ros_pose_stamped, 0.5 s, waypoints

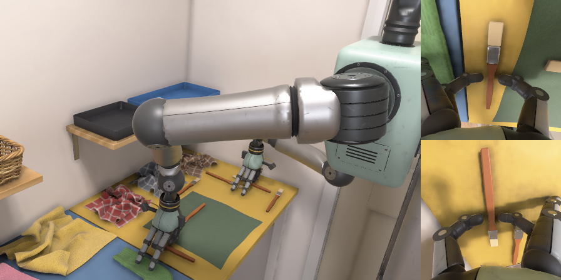R 471 -331 803, 0 1 -100, 8 100 1, 24, tips 0 -21 129, 23 98 133, 0 20 130, -23 101 130. L 499 179 804, 0 4 -100, 5 -100 -4, 24, tips 0 22 129, 23 -103 129, 0 -20 130, -23 -102 129. Base. Camera -24 854 1549, 47 -79 -41, -84 -54 8
right_pose: {position: {x: 0.4709, y: -0.3306, z: 0.8029}, orientation: {x: -0.039, y: -0.999, z: -0.007, w: 0.001}}
right_gripper: {position: 0.0237}
right_thumb: {thumb_x: 0.0000, thumb_y: -0.0215, thumb_z: 0.1289}
right_index: {index_x: 0.0230, index_y: 0.0978, index_z: 0.1334}
right_middle: {middle_x: 0.0000, middle_y: 0.0200, middle_z: 0.1305}
right_ring: {ring_x: -0.0230, ring_y: 0.1014, ring_z: 0.1304}
left_pose: {position: {x: 0.4986, y: 0.1789, z: 0.8039}, orientation: {x: -0.999, y: -0.025, z: 0.000, w: 0.020}}
left_gripper: {position: 0.0235}
left_thumb: {thumb_x: 0.0000, thumb_y: 0.0215, thumb_z: 0.1288}
left_index: {index_x: 0.0230, index_y: -0.1030, index_z: 0.1288}
left_middle: {middle_x: 0.0000, middle_y: -0.0197, middle_z: 0.1304}
left_ring: {ring_x: -0.0230, ring_y: -0.1024, ring_z: 0.1289}
base: {forward: 0.0000, left: 0.0000, turn_left: 0.000}

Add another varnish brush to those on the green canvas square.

right_pose: {position: {x: 0.4709, y: -0.3308, z: 0.8003}, orientation: {x: -0.039, y: -0.999, z: -0.007, w: 0.001}}
right_gripper: {position: 0.0224}
right_thumb: {thumb_x: 0.0000, thumb_y: -0.0204, thumb_z: 0.1288}
right_index: {index_x: 0.0230, index_y: 0.1030, index_z: 0.1284}
right_middle: {middle_x: 0.0000, middle_y: 0.0190, middle_z: 0.1305}
right_ring: {ring_x: -0.0230, ring_y: 0.1031, ring_z: 0.1287}
left_pose: {position: {x: 0.4994, y: 0.1786, z: 0.8009}, orientation: {x: -0.999, y: -0.025, z: -0.001, w: 0.020}}
left_gripper: {position: 0.0224}
left_thumb: {thumb_x: 0.0000, thumb_y: 0.0204, thumb_z: 0.1287}
left_index: {index_x: 0.0230, index_y: -0.1029, index_z: 0.1289}
left_middle: {middle_x: 0.0000, middle_y: -0.0187, middle_z: 0.1304}
left_ring: {ring_x: -0.0230, ring_y: -0.1025, ring_z: 0.1288}
base: {forward: 0.0001, left: 0.0001, turn_left: 0.000}
